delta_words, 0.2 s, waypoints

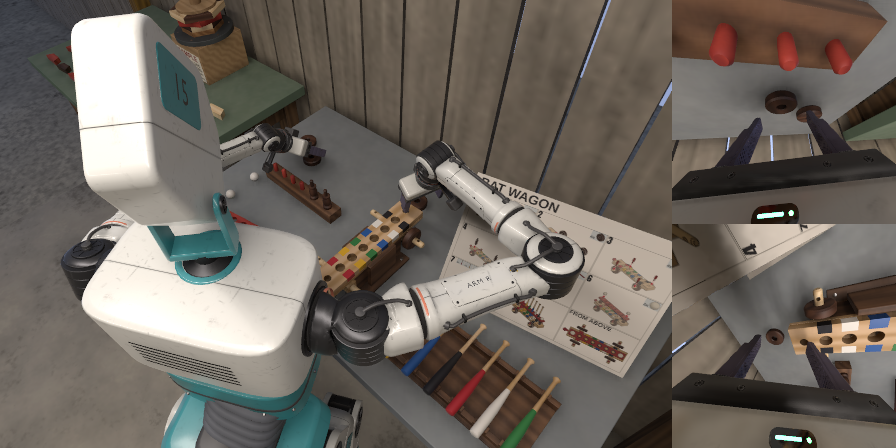R 148 843 778, 0 90 43, -93 16 -33, 84. L -164 938 1119, 35 71 61, -87 0 50, 83. Base. Camera 987, -7 76 64, 100 9 0

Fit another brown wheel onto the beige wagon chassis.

R right 3 down 3 away 50 cw 8 tipleft 2 L right 1 down 1 near 1 tipaway 0 B500500500
